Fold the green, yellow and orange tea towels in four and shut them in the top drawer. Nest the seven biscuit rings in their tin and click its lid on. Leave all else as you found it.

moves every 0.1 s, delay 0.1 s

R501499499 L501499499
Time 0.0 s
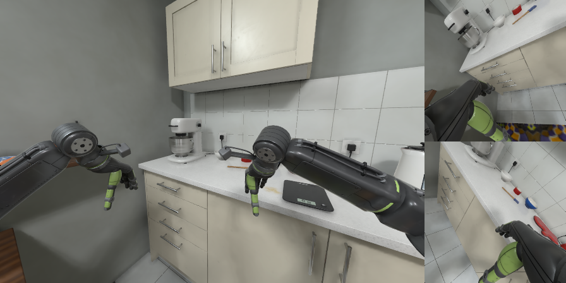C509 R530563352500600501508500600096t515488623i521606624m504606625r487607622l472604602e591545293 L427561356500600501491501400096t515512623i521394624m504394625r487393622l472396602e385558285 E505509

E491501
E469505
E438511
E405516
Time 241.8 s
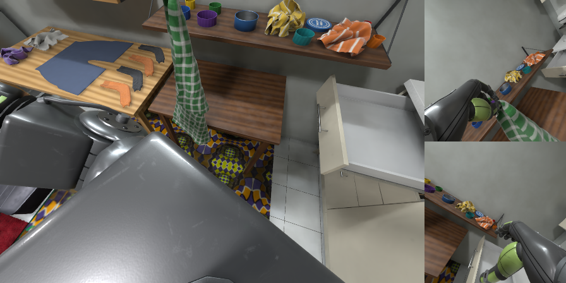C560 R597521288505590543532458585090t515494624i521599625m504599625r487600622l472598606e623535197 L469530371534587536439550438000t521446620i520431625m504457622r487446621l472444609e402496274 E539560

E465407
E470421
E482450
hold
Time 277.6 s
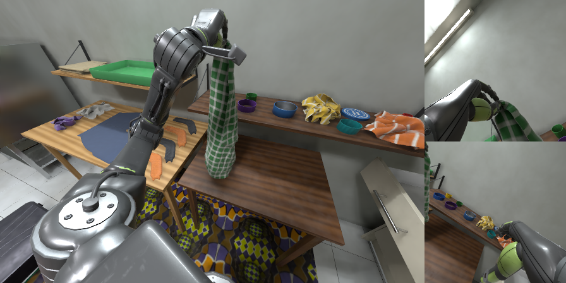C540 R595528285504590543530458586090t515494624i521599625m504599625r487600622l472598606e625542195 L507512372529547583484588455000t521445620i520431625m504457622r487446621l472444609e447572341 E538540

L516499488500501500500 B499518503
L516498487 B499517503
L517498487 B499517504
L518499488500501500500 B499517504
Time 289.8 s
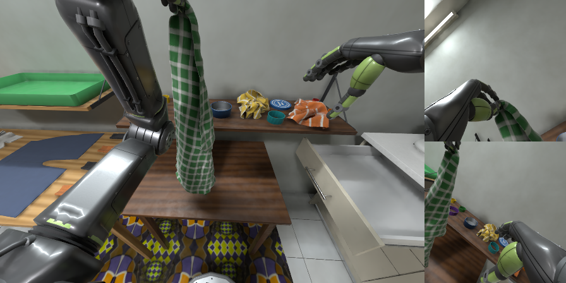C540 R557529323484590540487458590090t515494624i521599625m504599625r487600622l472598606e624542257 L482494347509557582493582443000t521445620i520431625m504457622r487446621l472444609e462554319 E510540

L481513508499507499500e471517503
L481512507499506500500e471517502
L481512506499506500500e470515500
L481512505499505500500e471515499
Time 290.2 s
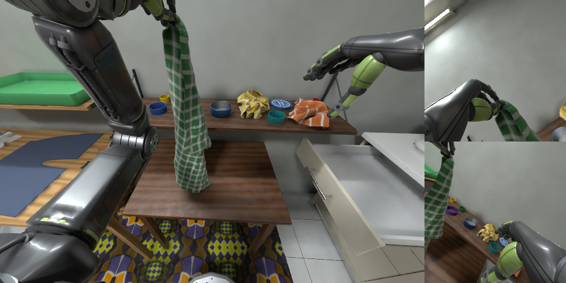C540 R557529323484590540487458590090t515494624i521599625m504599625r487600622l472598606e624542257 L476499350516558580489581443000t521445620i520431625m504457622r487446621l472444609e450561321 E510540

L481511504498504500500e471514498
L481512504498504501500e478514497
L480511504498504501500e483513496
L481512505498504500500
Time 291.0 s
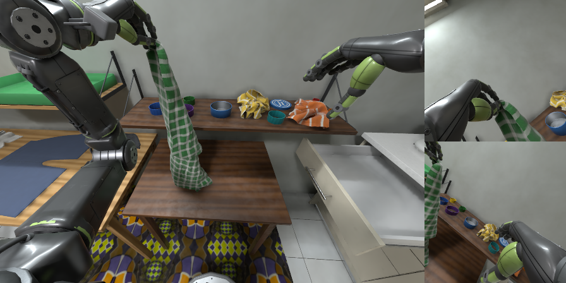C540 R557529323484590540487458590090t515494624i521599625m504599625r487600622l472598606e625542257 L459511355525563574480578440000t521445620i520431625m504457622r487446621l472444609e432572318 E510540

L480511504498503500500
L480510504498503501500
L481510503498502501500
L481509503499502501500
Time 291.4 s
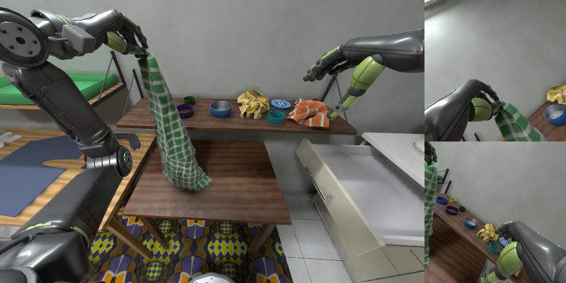C540 R557529323484590540487458590090t515494624i521599625m504599625r487600622l472598606e625542257 L451516358528565571476576440000t521445620i520431625m504457622r487446621l472444609e428577316 E510540

L480509503499502500500
L479509503498502500500
L479509503
L480508502499501501500e493506496
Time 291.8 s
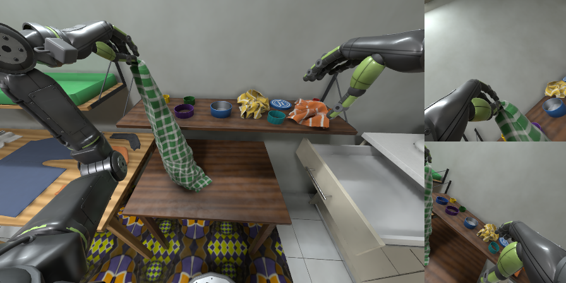C540 R557529323484590540487458590090t515494624i521599625m504599625r487600622l472598606e625542257 L444520359529567569474575439000t521445620i520431625m504457622r487446621l472444609e423581313 E510540

L480509502498502501500e494505497
L479509503498502501500
L480508503
L480508502499501501500
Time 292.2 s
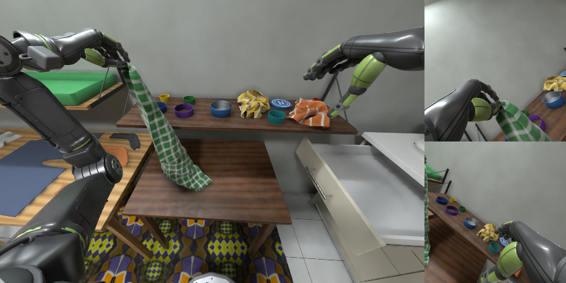C540 R557528323484590540487458590090t515494624i521599625m504599625r487600622l472598606e625542257 L434525361530569566472573437000t521445620i520431625m504457622r487446621l472444609e420583311 E510540

L482508502499502501500
L484507502499502500500
L487505501499501500500
L490503500
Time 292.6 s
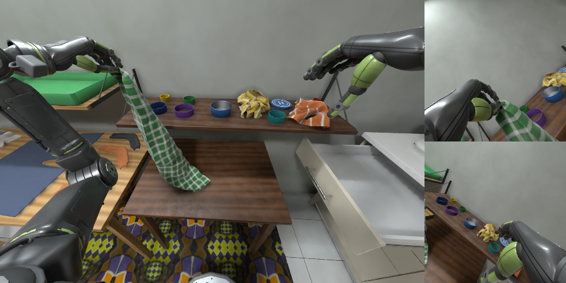C540 R557528323484590540487458590090t515494624i521599625m504599625r487600622l472598606e625542257 L426529362531570564470572437000t521445620i520431625m504457622r487446621l472444609e416585309 E510540

L495501500
hold
hold
hold
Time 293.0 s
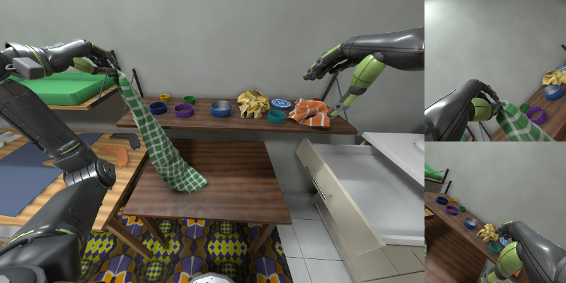C540 R557528323484590540487458590090t515494624i521599625m504599625r487600622l472598606e625542257 L424530363531570564470571437000t521445620i520431625m504457622r487446621l472444609e415585308 E510540

hold
hold
L502499498
L503499498
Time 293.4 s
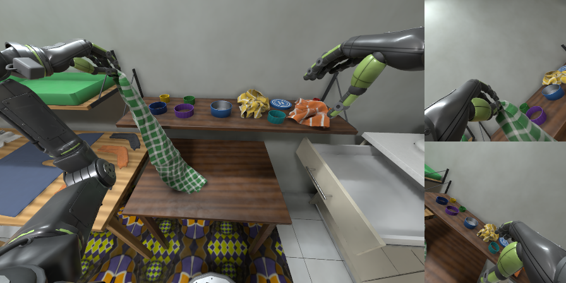C540 R557528323484590540487458590090t515494624i521599625m504599625r487600622l472598606e625542257 L424530363531570564469571437000t521445620i520431625m504457622r487446621l472444609e415585308 E510540

hold
hold
hold
hold
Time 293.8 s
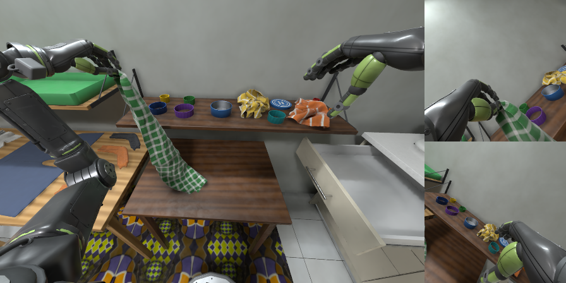C540 R557528323484590540487458590090t515494624i521599625m504599625r487600622l472598606e625542257 L425530363531570564469571437000t521445620i520431625m504457622r487446621l472444609e415585308 E510540

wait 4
L500498498
R500501498
R500505498e500506500 Le501499503
R500509499e500510501 L500498499e500499505
R501511499e499513501 Le498499505
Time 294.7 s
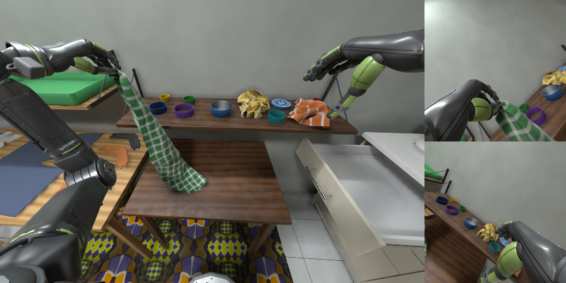C540 R557529323484590540487458590090t515494624i521599625m504599625r487600622l472598606e625542257 L425529363531570564469571437000t521445620i520431625m504457622r487446621l472444609e416584309 E510540

R500513499e499515501 L500497499500500500500e497499505
R500516498e500518501 Le498499505
R500518498e500519501 Le498500504
R500519499e500519500 Le498500504
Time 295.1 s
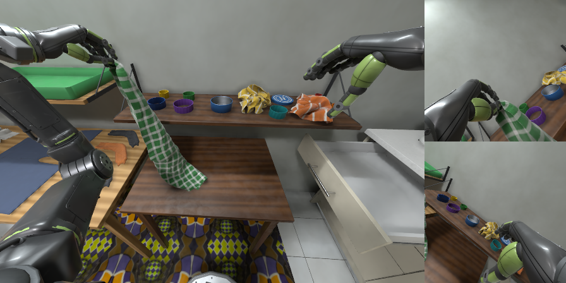C540 R557528323484590540487458590090t515494624i521599625m504599625r487600622l472598606e625542257 L425522363531571564469571436000t521445620i520431625m504457622r487446621l472444609e415577311 E510540

R501520499e500521500 Le498501504
R501519499e500522501 Le499500504
R500518499e500520501 Le499500503
R500518499e500519501 Le499500502
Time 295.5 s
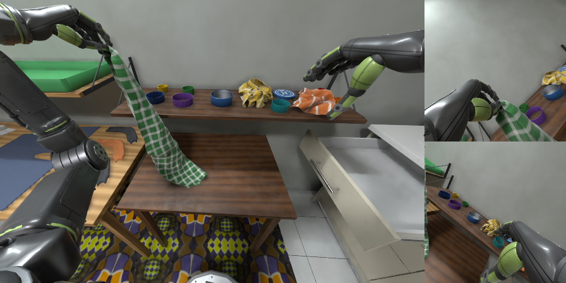C540 R557529323484590540487458590090t515494624i521599625m504599625r487600622l472598606e625542257 L425514363531571563469571436000t521445620i520431625m504457622r487446621l472444609e414569313 E510540

R500516498e500517500 L500499499e500501502
R500513498e499515500 Le500501502
R500511499e499513501 L500500498
R500507499e499509502 L500499498
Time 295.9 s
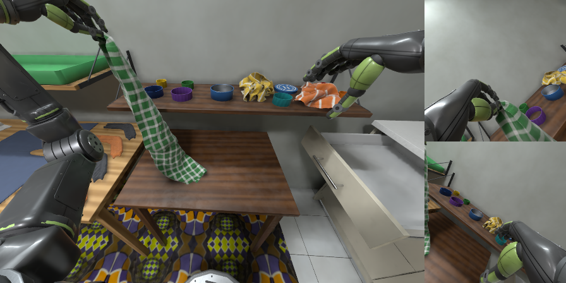C540 R557529323484590540487458590090t515494624i521599625m504599625r487600622l472598606e625542257 L425506363531571564469571437000t521445620i520431625m504457622r487446621l472444609e414562314 E510540

R500503499
hold
hold
hold
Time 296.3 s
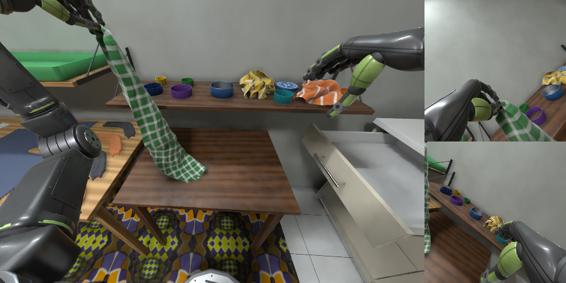C540 R557529323484590540487458590090t515494624i521599625m504599625r487600622l472598606e625542258 L425504363531570564469571437000t521445620i520431625m504457622r487446621l472444609e414560314 E510540

hold
hold
R496507500499499500500t500506500i500495500m500495500r500495500l501496502
R492515502499498499500t500513500i500487500m500488500r500488500l501489504
R487523504498497498500t500513500i500488500m500488500r500488500l500489503
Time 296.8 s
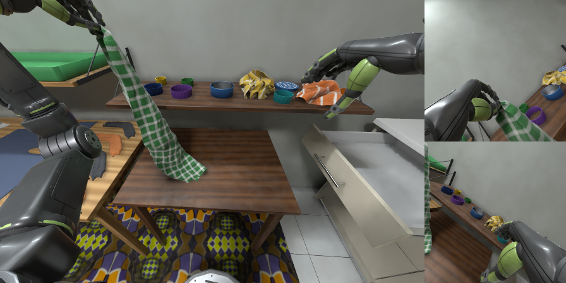C540 R556531324484591539486459590083t515498624i521596625m504596625r487597622l472595607e625542258 L425504363531570564469571437000t521445620i520431625m504457622r487446621l472444609e414560314 E510540

R483528505497497497500t500512500i500488500m500488500r500488500l500488501
R480533506497496497500t500512500i500489500m500488500r500488500l499493499
R478535506497495497500t501508500i500496500m500498500r500494500l500498498
R478537506497495497500t500502500i500496500m500497500r500497500l500501499
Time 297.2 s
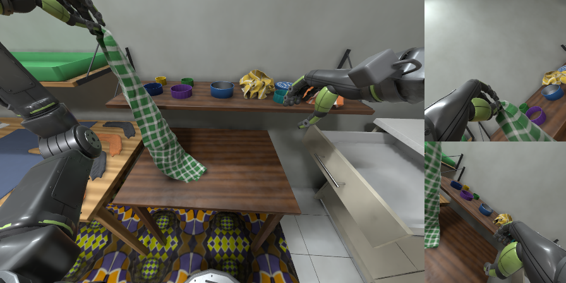C540 R548544327485593534479463591051t515514624i521579625m504580625r487580622l473580609e623546262 L425504363531570564469571437000t521445620i520431625m504457622r487446621l472444609e414560314 E510540

R478536506497496497500t500502500i500497500m500498500r500498500l500499500
R478536507497496497500t501515498i500491499m500493499
R478536508497495497500t500504500i500498500m500499500l500499500e489512516
R477535508497495497500t500497500i500502500m500499500e488509516
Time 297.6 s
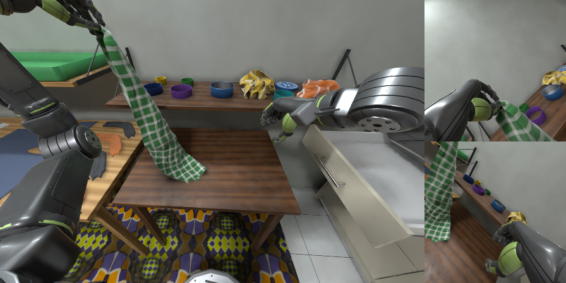C540 R540558329488595529473468591042t515519624i521575625m504578625r487578622l473579609e619552269 L425504363531570564469571437000t521445620i520431625m504457622r487446621l472444609e414560314 E510540

R477533508497496497500t499493501e486510518
R476532509497496497500
R474533510497495498500
R473532511497495498500
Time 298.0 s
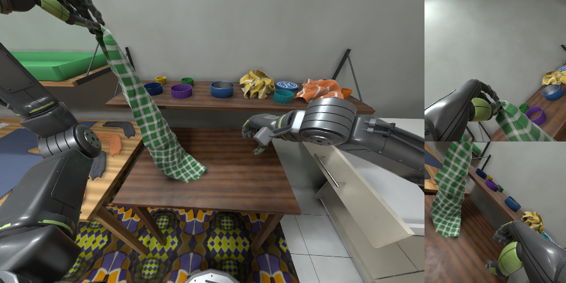C540 R528575334491597523464475590045t515517624i521577625m504577625r487578622l473579609e613556276 L425503363531570564469571437000t521445620i520431625m504457622r487446621l472444609e414559314 E510540

R473530511496495498500
R472529511496495498500
R472529512497495498500
R472529513497495498500
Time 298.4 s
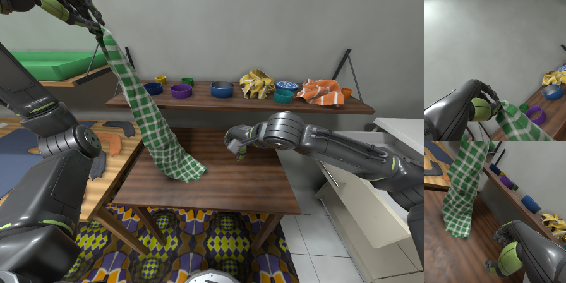C540 R516588339492598516457482588045t515517625i521577625m504577625r487578622l473579609e604562285 L425503363531570564469571437000t521445620i520431625m504457622r487446621l472444609e414560314 E510540

R472528512497496498500
R471528512497496498500
R471528512497495498500e473509513
R472528513497495498500
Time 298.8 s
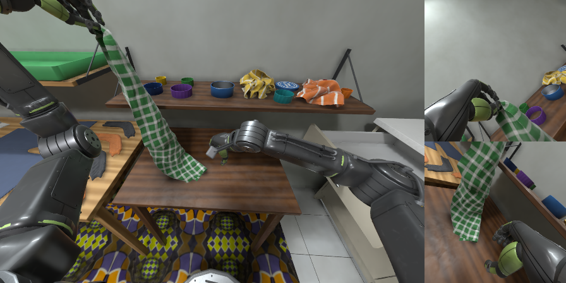C540 R503601345495599510450488586045t515517625i521577625m504577625r487578622l473580609e592568292 L425503363531570564469571437000t521445620i520431625m504457622r487446621l472444609e414560314 E510540

R472528513497495498500
R471528512497495499500
R472528512497495499500
R472528513497496498500
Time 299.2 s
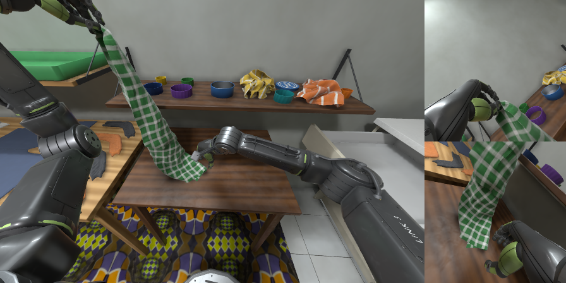C540 R492613350497600505444494583045t515517625i521577625m504577625r487578622l473580609e579572297 L425504363531570564469571437000t521445620i520431625m504457622r487446621l472444609e414559313 E510540

R473529513497496498500
R476531512498497499500
R480533512499498500500
R485533511500499500500e472512498
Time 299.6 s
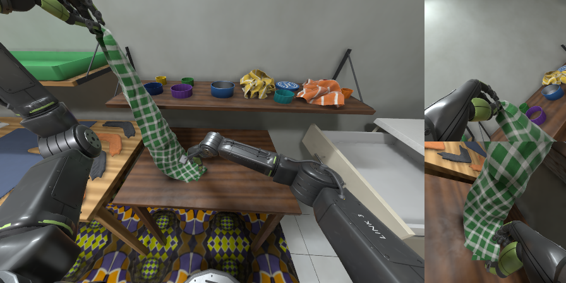C540 R480628356500600500439500579045t515517625i521577625m504577625r487578622l473580609e563577299 L425504363531570564469571437000t521445620i520431625m504457622r487446621l472444609e414559313 E510540

R490531509
R494524507
R496518505
R498509503
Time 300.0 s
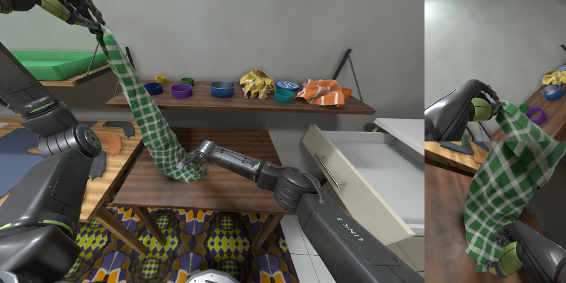C540 R475640361500600499438500579045t515517625i521577625m504577625r487578622l473580609e553582297 L426503363531570564469571437000t521445620i520431625m504457622r487446621l472444609e414559313 E510540

hold
hold
hold
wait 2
R503498499
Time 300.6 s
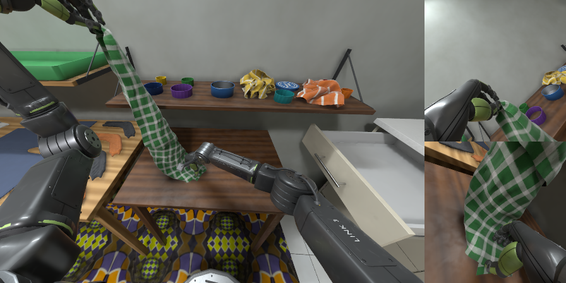C540 R475642361500600500439500579045t515517625i521577625m504577625r487578622l473580609e551583297 L426503363531570564469571437000t521445620i520431625m504457622r487446621l472444609e414559314 E510540

hold
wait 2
R501499498
R501500498
R501502498
